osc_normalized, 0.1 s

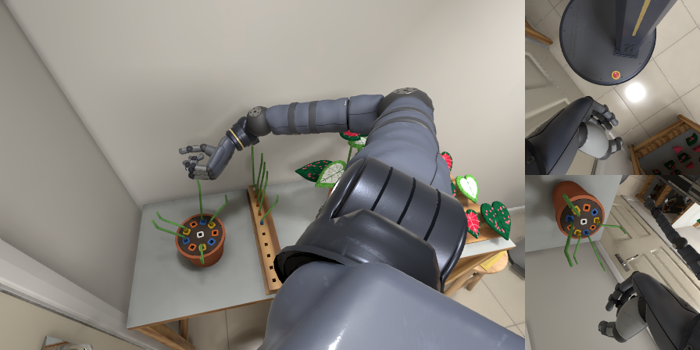R 505 -319 1175, 85 53 -5, -46 69 -55, 10, tips 15 13 124, 20 42 115, 5 35 96, -9 33 67, -20 34 63. L -96 308 594, -61 52 -59, -40 44 80, 21, tips 15 -29 124, 21 -64 125, 4 -65 125, -12 -65 122, -28 -67 109. Base. Head -56 49. Camera 94 -65 1635, 37 -55 -75, -83 -56 0

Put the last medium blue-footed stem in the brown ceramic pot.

[-0.105, -0.068, -0.097, -0.103, 0.065, 0.070, 0.79, 0.000, 0.000, 0.000, 0.000, 0.000, 0.000, 0.000, 0.000, 0.000, 0.000, 0.000, 0.000, 0.000, 0.000, 0.000, 0.000, 0.000, 0.000, 0.000, 0.000, 0.000, 0.56, 0.000, 0.000, 0.000, 0.000, 0.000, 0.000, 0.000, 0.000, 0.000, 0.000, 0.000, 0.000, 0.000, 0.000, 0.000, 0.000, 0.000, 0.000, 0.000, 0.000]
